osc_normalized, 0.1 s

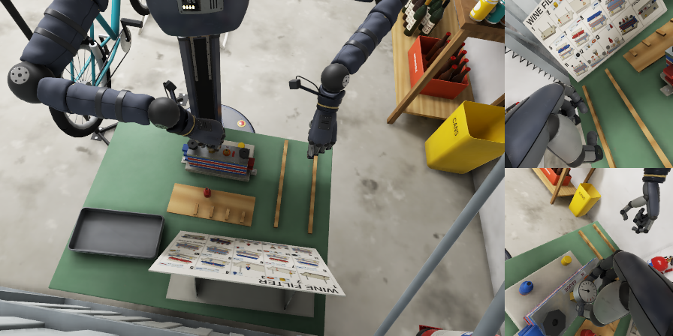R 423 -30 951, 0 -1 -100, 0 100 -1, 17, tips 15 25 124, 16 70 125, 6 43 67, -10 40 59, -21 40 54. L 489 261 952, 0 0 -100, -94 34 0, 18, tips 17 -24 106, 17 -70 108, 7 -44 74, -10 -40 66, -21 -39 60. Camera 892 -66 1751, -41 16 -90, 21 97 8

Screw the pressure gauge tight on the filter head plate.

[0.000, -0.001, -0.003, 0.002, -0.005, -0.265, 0.95, 0.000, 0.000, 0.000, 0.000, 0.000, 0.000, 0.000, 0.000, 0.000, 0.000, 0.000, 0.000, -0.001, 0.004, -0.007, 0.000, 0.000, 0.000, 0.000, 0.000, 0.000, 0.60, 0.000, 0.000, 0.000, 0.000, 0.000, 0.000, 0.000, 0.000, 0.000, 0.000, 0.000, 0.000, 0.000, 0.000, 0.000]
